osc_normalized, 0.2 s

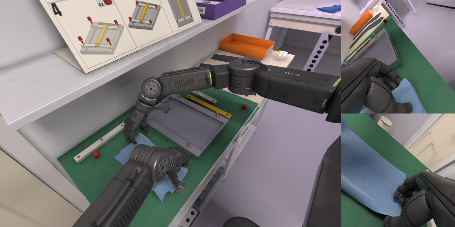R 603 15 18, 0 0 -100, 15 99 0, 34, tips 13 16 105, 18 63 105, 3 63 105, -10 63 102, -23 65 92. L 403 24 18, 0 0 -100, -9 100 0, 34, tips 13 -16 104, 18 -63 106, 3 -62 105, -11 -63 102, -23 -64 92. Base. Camera 231 228 522, 50 -53 -69, -76 -65 -6

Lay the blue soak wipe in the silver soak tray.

[0.000, 0.002, 0.057, 0.000, 0.000, 0.000, 0.14, 0.000, 0.000, 0.000, 0.000, 0.000, 0.000, 0.000, 0.000, 0.000, 0.000, 0.000, 0.000, 0.000, 0.000, 0.000, 0.001, 0.000, 0.055, 0.000, 0.000, 0.000, 0.17, 0.000, 0.000, 0.000, 0.000, 0.000, 0.000, 0.000, 0.000, 0.000, 0.000, 0.000, 0.000, 0.000, 0.000, 0.000, 0.000, 0.000, 0.000]
